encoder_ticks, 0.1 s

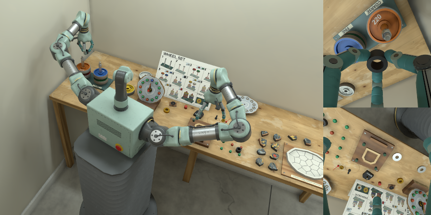R joints 136 63 -103 116 -109 134 86, 355 -325 313, 0 0 -100, -17 99 0, 142, tips 0 -82 147, 71 41 147, -71 41 147. L joints 123 71 -109 65 -135 133 40, 432 617 234, 0 0 -100, -12 99 0, 26, tips 0 21 146, 18 -10 145, -18 -10 146. Torso joints 363. Base. Camera -772 -624 1409, 64 33 -70, 54 -84 10
3594,2763,874,3372,813,3569,3030,142,0,-82,147,71,41,147,-71,41,147,3445,2858,807,2787,512,3567,2504,26,0,21,146,18,-10,145,-18,-10,146,363,0,0,2048

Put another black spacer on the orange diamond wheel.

3594,2763,874,3373,813,3569,3029,142,0,-82,147,71,41,147,-71,41,147,3425,2844,808,2712,511,3547,2505,11,0,12,142,6,-3,140,-7,-4,140,363,0,0,2048
